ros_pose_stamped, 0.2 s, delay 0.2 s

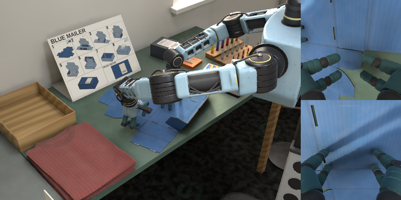R 494 -53 816, 1 0 -100, -2 100 0, 87, tips 19 -52 131, 19 52 131, -19 52 131, -19 -51 131. L 536 168 836, -1 -36 -93, -1 93 -36, 33, tips 19 25 110, 19 -25 110, -19 -25 109, -19 25 109. Base. Camera -128 1197 1807, 41 -70 -58, -86 -51 0
right_pose: {position: {x: 0.4944, y: -0.0535, z: 0.8161}, orientation: {x: -0.008, y: 1.000, z: -0.001, w: 0.003}}
right_gripper: {position: 0.0870}
right_thumb: {thumb_x: 0.0186, thumb_y: -0.0517, thumb_z: 0.1312}
right_index: {index_x: 0.0186, index_y: 0.0515, index_z: 0.1309}
right_middle: {middle_x: -0.0186, middle_y: 0.0516, middle_z: 0.1308}
right_ring: {ring_x: -0.0186, ring_y: -0.0512, ring_z: 0.1314}
left_pose: {position: {x: 0.5364, y: 0.1680, z: 0.8360}, orientation: {x: 0.004, y: -0.983, z: 0.184, w: 0.005}}
left_gripper: {position: 0.0333}
left_thumb: {thumb_x: 0.0186, thumb_y: 0.0246, thumb_z: 0.1098}
left_index: {index_x: 0.0186, index_y: -0.0250, index_z: 0.1095}
left_middle: {middle_x: -0.0186, middle_y: -0.0245, middle_z: 0.1095}
left_ring: {ring_x: -0.0186, ring_y: 0.0252, ring_z: 0.1095}
base: {forward: 0.0000, left: 0.0000, turn_left: 0.000}

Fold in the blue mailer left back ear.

right_pose: {position: {x: 0.4934, y: -0.0537, z: 0.8026}, orientation: {x: -0.008, y: 1.000, z: 0.000, w: 0.003}}
right_gripper: {position: 0.0853}
right_thumb: {thumb_x: 0.0176, thumb_y: -0.0473, thumb_z: 0.1319}
right_index: {index_x: 0.0186, index_y: 0.0546, index_z: 0.1319}
right_middle: {middle_x: -0.0186, middle_y: 0.0513, middle_z: 0.1303}
right_ring: {ring_x: -0.0186, ring_y: -0.0532, ring_z: 0.1313}
left_pose: {position: {x: 0.5513, y: 0.1711, z: 0.8161}, orientation: {x: 0.005, y: -0.982, z: 0.190, w: -0.001}}
left_gripper: {position: 0.0336}
left_index: {index_x: 0.0186, index_y: -0.0249, index_z: 0.1097}
left_middle: {middle_x: -0.0186, middle_y: -0.0247, middle_z: 0.1096}
left_ring: {ring_x: -0.0186, ring_y: 0.0254, ring_z: 0.1094}
